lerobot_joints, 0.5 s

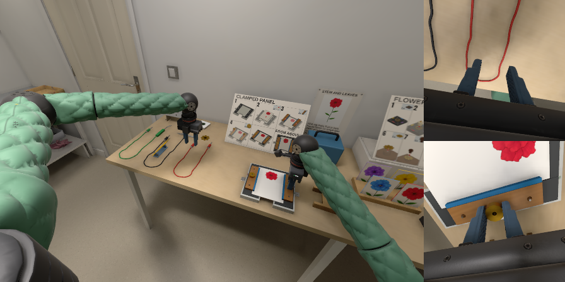R joints 43 18 -43 99 45 -116 141, 766 -45 52, 0 0 -100, 100 0 0, 25. L joints 91 64 -100 103 88 -81 -139, 756 444 137, 0 0 -100, 4 -100 0, 41. Torso joints 707. Base. Head 25 35. Camera 144 43 663, 74 34 -58, 42 -91 0
{"right_j1.pos": 42.7, "right_j2.pos": 18.2, "right_j3.pos": -43.4, "right_j4.pos": 99.0, "right_j5.pos": 44.6, "right_j6.pos": -115.7, "right_j7.pos": 140.6, "right_grip.pos": 23, "left_j1.pos": 90.9, "left_j2.pos": 64.5, "left_j3.pos": -100.1, "left_j4.pos": 102.6, "left_j5.pos": 87.9, "left_j6.pos": -80.6, "left_j7.pos": -139.3, "left_grip.pos": 37, "t1.pos": 707.1, "forward.pos": 0.0, "left.pos": 0.0, "turn_left.pos": 0.0, "pan.pos": 25.1, "tilt.pos": 35.1}

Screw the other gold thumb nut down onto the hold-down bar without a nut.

{"right_j1.pos": 42.3, "right_j2.pos": 17.7, "right_j3.pos": -42.6, "right_j4.pos": 99.1, "right_j5.pos": 43.9, "right_j6.pos": -116.1, "right_j7.pos": 151.9, "right_grip.pos": 14, "left_j1.pos": 91.0, "left_j2.pos": 64.5, "left_j3.pos": -100.1, "left_j4.pos": 102.7, "left_j5.pos": 87.9, "left_j6.pos": -80.7, "left_j7.pos": -139.3, "left_grip.pos": 37, "t1.pos": 705.9, "forward.pos": -0.1, "left.pos": 0.0, "turn_left.pos": 0.0, "pan.pos": 25.0, "tilt.pos": 35.1}
